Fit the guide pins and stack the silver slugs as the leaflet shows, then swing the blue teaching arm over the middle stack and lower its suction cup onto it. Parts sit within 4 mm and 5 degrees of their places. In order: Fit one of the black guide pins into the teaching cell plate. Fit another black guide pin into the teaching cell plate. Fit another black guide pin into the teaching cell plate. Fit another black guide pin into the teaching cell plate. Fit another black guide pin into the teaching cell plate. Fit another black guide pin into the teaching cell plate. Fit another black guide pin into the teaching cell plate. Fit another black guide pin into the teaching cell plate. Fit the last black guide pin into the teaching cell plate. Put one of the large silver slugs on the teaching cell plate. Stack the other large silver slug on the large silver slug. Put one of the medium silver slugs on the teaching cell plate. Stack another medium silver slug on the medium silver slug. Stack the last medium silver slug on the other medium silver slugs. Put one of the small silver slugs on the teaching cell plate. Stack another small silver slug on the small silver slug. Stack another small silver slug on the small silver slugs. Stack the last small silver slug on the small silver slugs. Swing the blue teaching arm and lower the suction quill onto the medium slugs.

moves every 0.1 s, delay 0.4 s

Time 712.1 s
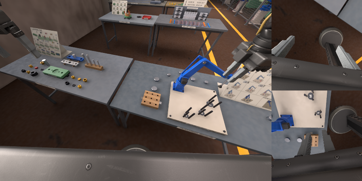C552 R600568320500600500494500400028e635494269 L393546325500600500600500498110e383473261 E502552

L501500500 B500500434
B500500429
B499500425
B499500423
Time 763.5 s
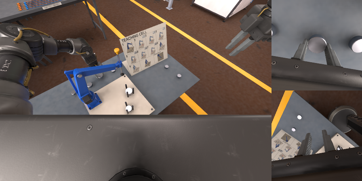C564 R597565327500600500497500400028e633491277 L421662364500600500420500440043e395554324 E500564

L553473508500501500500
L552475507
L552475507
L552476506
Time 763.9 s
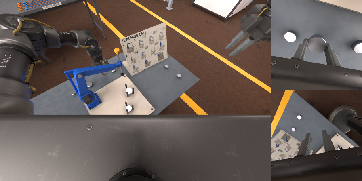C564 R597565327500600500497500400028e633491277 L436652366500600500420500440043e401549327 E500564

L553476506
L553477504
L554478501
L554481495
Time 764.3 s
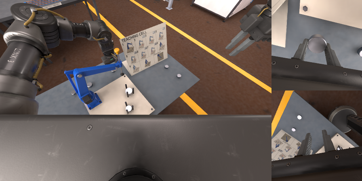C564 R597565327500600500497500400028e633491277 L457642369500600500420500441043e416544331 E500564

L553483489501501500500
L548487477e533490496
L543491466
L535496455
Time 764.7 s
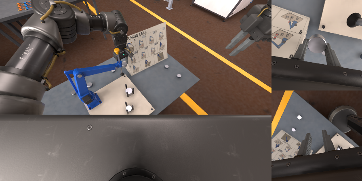C564 R597565327500600500497500400028e633491277 L478633371500600500420500441043e434541333 E500564

L526499450e508492498
L515502446e502492499
L508504444e498496500
L500505442
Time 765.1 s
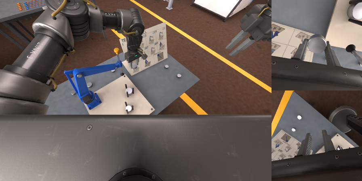C564 R597564327500600500497500400028e633490277 L497628360499600501419500441043e448537332 E500564

L494505442
L487506444
L483507445e496506501
L480506446e500497500
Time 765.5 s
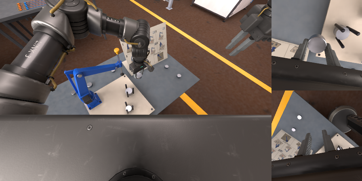C564 R597564327500600500497500400028e633490277 L504629339500600501419501441043e449535332 E500564

L478506447e505495499
L475506449499499500500e505500499
L475506452
L478505462
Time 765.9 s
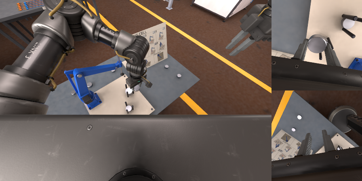C564 R597564327500600500497500400028e633491277 L499632316500600501419501441043e447538332 E500564

L484504473
L491502486
hold
hold
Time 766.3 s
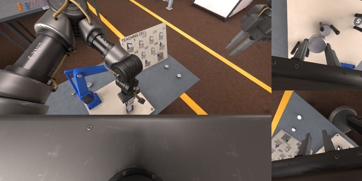C564 R597565327500600500497500400028e633491277 L490634296500600501420501440043e449537332 E500564

hold
hold
L500506501500499500500
L499512501
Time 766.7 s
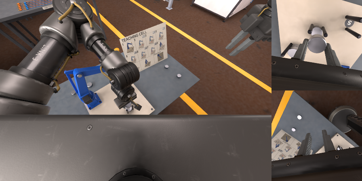C564 R597564327500600500497500400028e633491277 L486635291500600500420500440043e451539332 E500564

L499514501
L500514501
L500519500
L500526500
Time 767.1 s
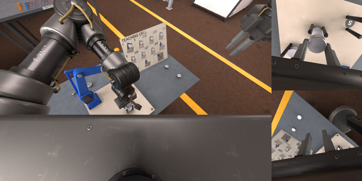C564 R597564327500600500497500400028e633491277 L486637291500600500420500440043e451540332 E500564

L500529500
L500529500
L500523500
L500515500
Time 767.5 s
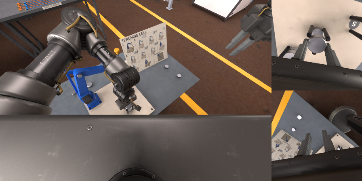C564 R597564327500600500497500400028e633490277 L486644291500600500420500440043e450547332 E500564

hold
L500502500
hold
hold
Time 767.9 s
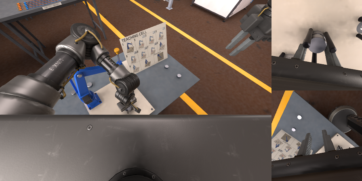C564 R597564327500600500497500400028e633491277 L486655291500600500420500440043e449558331 E500564

L500501500500500500514
hold
hold
L500500499
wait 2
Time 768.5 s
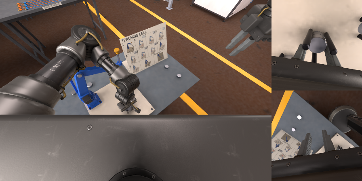C564 R597565327500600500497500400028e633491277 L486656292500600500420500440043e449560331 E500564

hold
L500487500e504485501
L500474500
L500463500
L499459501500500500514
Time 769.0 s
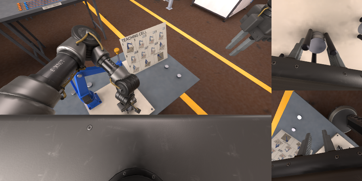C564 R597564327500600500497500400028e633491277 L486656291500600500420500440057e449560331 E500564

L495460507
L490463514
L484461522500501501500
L480457528
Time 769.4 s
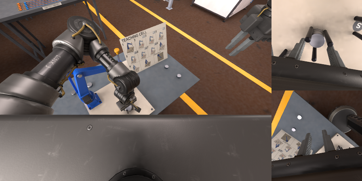C564 R597565327500600500497500400028e633491277 L486647291500600500420500440057e450551332 E500564

L478453531500501500500e450450493
L479452531
L480452531500501500500
L481452531
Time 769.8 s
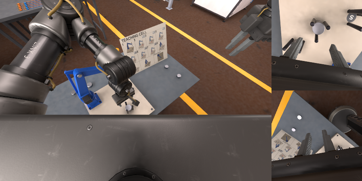C564 R597565327500600500497500400028e633491277 L483631296500600501420500440071e443535332 E500564

L481453532
L481454532500501500500
L478456534e470466475
L476459535500501500500e476465473
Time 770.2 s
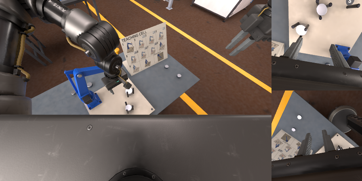C564 R597564327500600500497500400028e633490277 L474611309500600501419500441071e423516328 E500564

L470469538500501500500e477477478
L465483539e477493486
L459504537
L458523531
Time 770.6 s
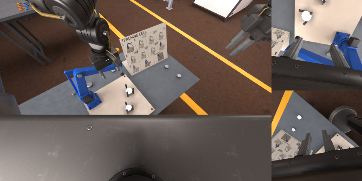C564 R597564327500600500497500400028e633490277 L466592322500600501418500442071e408502319 E500564

L459538521500500501500
L463545512
L466549504501499501500
L467551500
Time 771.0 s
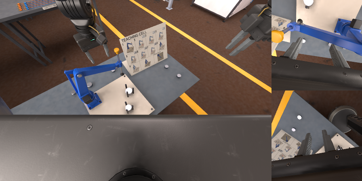C564 R597564327500600500497500400028e633491278 L453585337501600500418501443071e398498312 E500564

L468552497501498500500
L468552497
L468552497
L468550499500499500500
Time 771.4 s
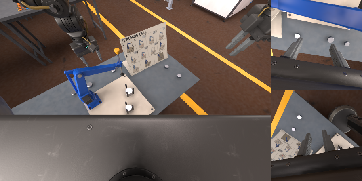C564 R597564327500600500497500400028e633490277 L437602343500600500418500443071e388510313 E500564

L466549500
L465548502
L463547502e479539487
L464544502501499500500e482537487
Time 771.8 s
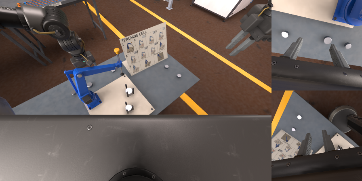C564 R597564327500600500497500400028e633490277 L424623342500600500419500441071e379525312 E500564

L470535501e488526490
L480524500e493515493
L490512500
L497504500
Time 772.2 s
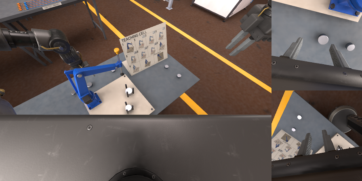C564 R597565327500600500497500400028e633491277 L410643343500600500419500441071e372540309 E500564

hold
hold
hold
L500508500
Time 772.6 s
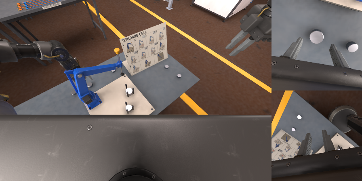C564 R597564327500600500497500400028e633491277 L401654342500600500420500440071e368548306 E500564

L501517501
L501525500
L500526501
L500523500
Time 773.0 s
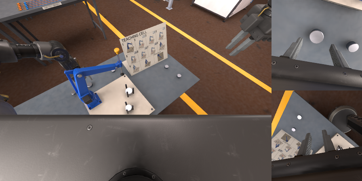C564 R597564327500600500497500400028e633490277 L401654343500600500420500440071e368548306 E500564

L500517500
L500509499
hold
hold
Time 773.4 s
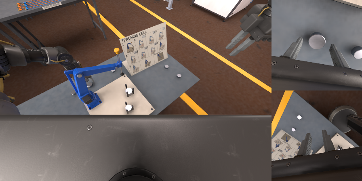C564 R597564327500600500497500400028e633490277 L401664343500600500420500440071e370553307 E500564

L500500500500500500460
L500500501500500500460
L500500500500500500460
L500500500500500500460
L500500500500500500460
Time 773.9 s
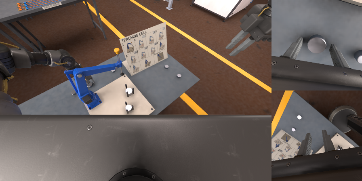C564 R597564327500600500497500400028e633490277 L401667343500600500420500440071e371556308 E500564

L500500500500500500490
L500500500500500500490
L500500500500500500490
hold
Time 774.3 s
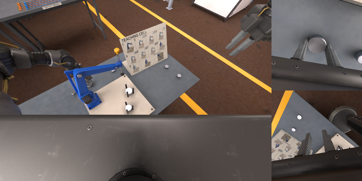C564 R597564327500600500497500400028e633490277 L401667343500600500420500440044e371556308 E500564

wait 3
L500488500
L502475500
L509464500
L518459499e501473503
L527453500
L532451502
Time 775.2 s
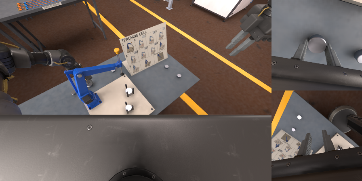C564 R597564327500600500497500400028e633490277 L401666343500600500420500440044e371556307 E500564

L533450502
L533449503
L531448504
L530447506e520467510
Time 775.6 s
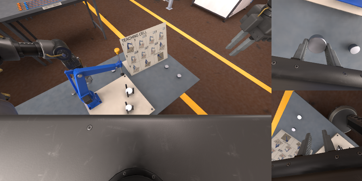C564 R597564327500600500497500400028e633491277 L407650343500600501420500440044e371546308 E500564

L530447506e523458508
L531447505e526454506
L531448502e525457503
L533450499e527456500
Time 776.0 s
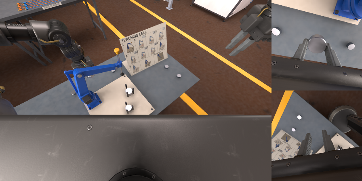C564 R597565327500600500497500400028e633491277 L420629345500600501420500440044e376534312 E500564

L536453494e529460500
L539457489e529466500
L544463483e529472501
L545473476e531474500
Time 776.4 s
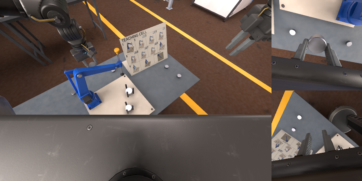C564 R597564327500600500497500400028e633490277 L432607347500600501420500440044e385517314 E500564

L544487468500499500500e529481502
L541501461e528492506
L534517457e525504511
L527529457e524513515
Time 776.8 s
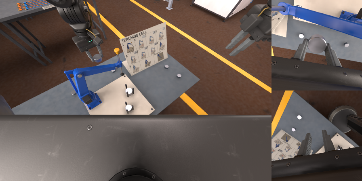C564 R597565327500600500497500400028e633491277 L448590343500600501420500440044e397502314 E500564

L521538459e526520518
L519541461499501499500e530524519
L518543462
L519544464
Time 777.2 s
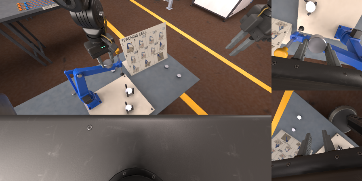C564 R597565327500600500497500400028e633491277 L465589328499600501421500439044e408498317 E500564

L520545466
L521546468
L520545469
L519543470
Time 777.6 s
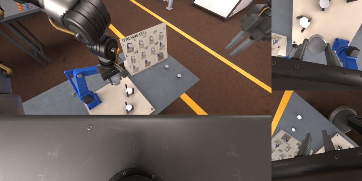C564 R597564327500600500497500400028e633490277 L473606312500600500420500440044e421507324 E500564

L515534475e541535500
L511524481e529523499
L505512489
hold
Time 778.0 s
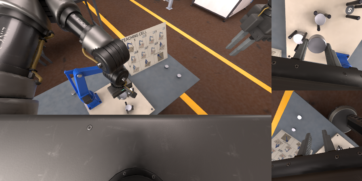C564 R597564327500600500497500400028e633490277 L482624299500600500420500440044e440524331 E500564

hold
hold
hold
L501506501
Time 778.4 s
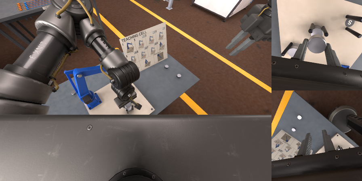C564 R597564327500600500497500400028e633490277 L486635291500600500420500440044e453535331 E500564

L500512501
L500515501
L499516501
L500522500
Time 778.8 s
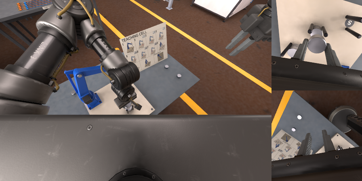C564 R597564327500600500497500400028e633490277 L486635291500600500420500440044e453535331 E500564

L500526500
L500523499
L499516500
L500508500
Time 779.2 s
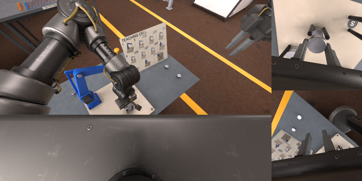C564 R597564327500600500497500400028e633491277 L487641291500600500420500440044e453541331 E500564

hold
hold
hold
L500501499500500500513
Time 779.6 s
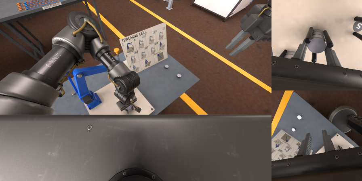C564 R597564327500600500497500400028e633490277 L486650291500600500420500440044e452550331 E500564

hold
L500500500
hold
hold
hold
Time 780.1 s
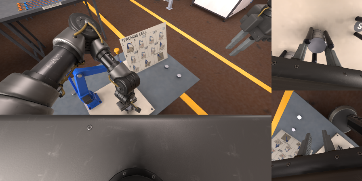C564 R597564327500600500497500400028e633491277 L487651291500600500420500440044e452551331 E500564

L499487499
L499475500500500500505
L499468502e500467500
L497467504e495463500
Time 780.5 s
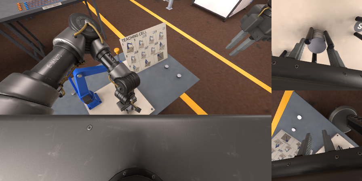C564 R597564327500600500497500400028e633491277 L487651291500600500420500440057e452551331 E500564

L491463512500501500500
L485459521500502500500
L480456528500502500500
L478454531499502500500
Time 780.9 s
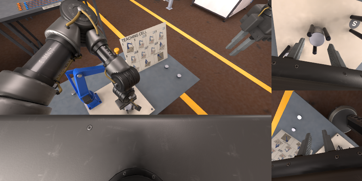C564 R597564327500600500497500400028e633490277 L486641292500600501420500440062e452543332 E500564

L479453533500503500500
L481453532500503500500
L482453533500503500500e457460480
L482453534500503500500
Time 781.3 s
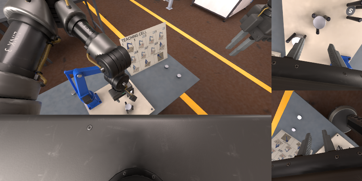C564 R597565327500600500497500400028e633491277 L480624300500600501419500442062e441526331 E500564

L482454535500504501500
L480456535500504501500
L475461536500504500500
L469467537500504500500
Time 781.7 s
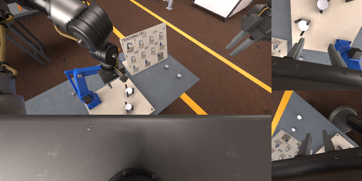C564 R597564327500600500497500400028e633490277 L472605314500600500416500445062e420509325 E500564

L459483533500504500500
L452500527500504500500e467504487
L448518519500504500500e465513490
L449528512
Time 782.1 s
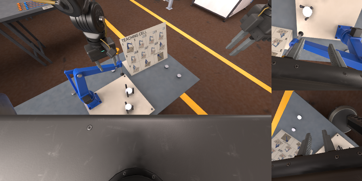C564 R597564327500600500497500400028e633490277 L463587328500600500413500450062e407498316 E500564

L451535504
L453537500501501501500
L454540496
L455540494
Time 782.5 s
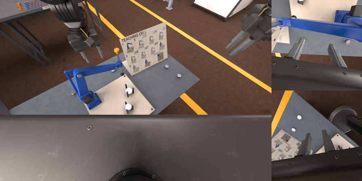C564 R597564327500600500497500400028e633491277 L444589338501600499411500455062e393499310 E500564

L456541491e469527485
L457541490e470526483
L458541488e469532481
L457541488e468538478
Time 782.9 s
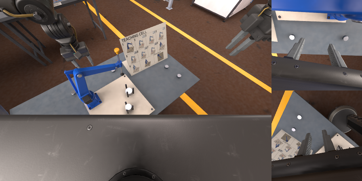C564 R597564327500600500497500400028e633490277 L424604338500600500410500456062e379510307 E500564

L457541488500501500500e471539476
L457541488e475536475
L456541489e477531474
L457539490501501500500e479531473
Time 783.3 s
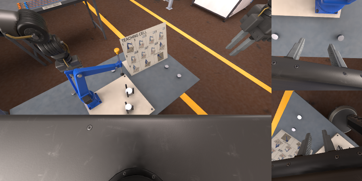C564 R597565327500600500497500400028e633491277 L407621333500600500410500456062e366523300 E500564

L457539490e484529475
L459538490500502500500e488523481
L466530492
L476521495
